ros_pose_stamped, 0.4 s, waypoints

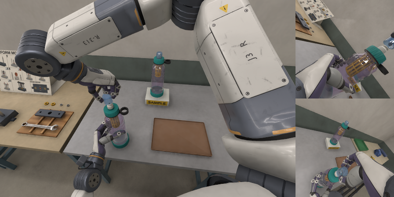R 485 -39 324, 0 -1 -100, 25 -97 1, 27, tips 15 25 124, 24 67 125, 6 66 125, -10 43 56, -22 41 51. L 486 -39 136, 34 -94 3, -94 -34 -2, 78, tips 16 3 126, 21 -90 127, 4 -89 126, -13 -89 122, -27 -89 109. Base. Head -25 44. Camera 124 -34 632, 65 -30 -69, -42 -91 0
right_pose: {position: {x: 0.4846, y: -0.0389, z: 0.3242}, orientation: {x: 0.992, y: 0.127, z: 0.000, w: 0.005}}
right_gripper: {position: 0.0266}
right_thumb: {thumb_x: 0.0153, thumb_y: 0.0252, thumb_z: 0.1242}
right_index: {index_x: 0.0242, index_y: 0.0671, index_z: 0.1254}
right_middle: {middle_x: 0.0059, middle_y: 0.0664, middle_z: 0.1252}
right_ring: {ring_x: -0.0101, ring_y: 0.0431, ring_z: 0.0558}
right_little: {little_x: -0.0218, little_y: 0.0414, little_z: 0.0507}
left_pose: {position: {x: 0.4863, y: -0.0389, z: 0.1362}, orientation: {x: 0.566, y: -0.406, z: 0.590, w: 0.409}}
left_gripper: {position: 0.0775}
left_thumb: {thumb_x: 0.0157, thumb_y: 0.0030, thumb_z: 0.1256}
left_index: {index_x: 0.0213, index_y: -0.0896, index_z: 0.1266}
left_middle: {middle_x: 0.0044, middle_y: -0.0895, middle_z: 0.1256}
left_ring: {ring_x: -0.0126, ring_y: -0.0895, ring_z: 0.1219}
left_little: {little_x: -0.0268, little_y: -0.0890, little_z: 0.1092}
base: {forward: 0.0000, left: 0.0000, turn_left: 0.000}
head: {pan: -0.434, tilt: 0.767}

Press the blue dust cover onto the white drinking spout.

right_pose: {position: {x: 0.4855, y: -0.0389, z: 0.3211}, orientation: {x: 0.991, y: 0.131, z: 0.000, w: 0.000}}
right_gripper: {position: 0.0116}
right_thumb: {thumb_x: 0.0155, thumb_y: 0.0379, thumb_z: 0.1211}
right_index: {index_x: 0.0231, index_y: 0.0623, index_z: 0.1241}
right_middle: {middle_x: 0.0058, middle_y: 0.0605, middle_z: 0.1231}
right_ring: {ring_x: -0.0104, ring_y: 0.0425, ring_z: 0.0560}
right_little: {little_x: -0.0214, little_y: 0.0412, little_z: 0.0509}
left_pose: {position: {x: 0.4865, y: -0.0391, z: 0.1344}, orientation: {x: 0.567, y: -0.404, z: 0.589, w: 0.411}}
left_gripper: {position: 0.0622}
left_thumb: {thumb_x: 0.0122, thumb_y: -0.0220, thumb_z: 0.1276}
left_index: {index_x: 0.0208, index_y: -0.0798, index_z: 0.1272}
left_middle: {middle_x: 0.0047, middle_y: -0.0794, middle_z: 0.1237}
left_ring: {ring_x: -0.0128, ring_y: -0.0835, ring_z: 0.1218}
left_little: {little_x: -0.0278, little_y: -0.0870, little_z: 0.1102}
base: {forward: -0.0001, left: -0.0002, turn_left: 0.000}
